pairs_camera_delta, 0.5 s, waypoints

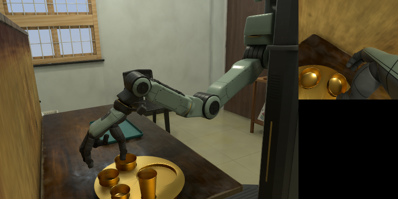R -139 192 748, 6 97 25, -97 11 -23, 84, tips 19 5 149, 31 107 150, 9 107 150, -13 48 79. Base. Camera 1185, -5 -97 -25

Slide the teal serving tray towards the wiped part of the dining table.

position x=-1 y=-8 z=+6 rotation rx=+0.0 ry=+0.4 rz=+0.5 grip=-5 thumb thumb_x=+0 thumb_y=+4 thumb_z=+0 index index_x=+0 index_y=-4 index_z=+0 middle middle_x=+0 middle_y=-3 middle_z=+0 ring ring_x=+0 ring_y=+0 ring_z=+0 | base forward=+0 left=+0 turn_left=+0.0
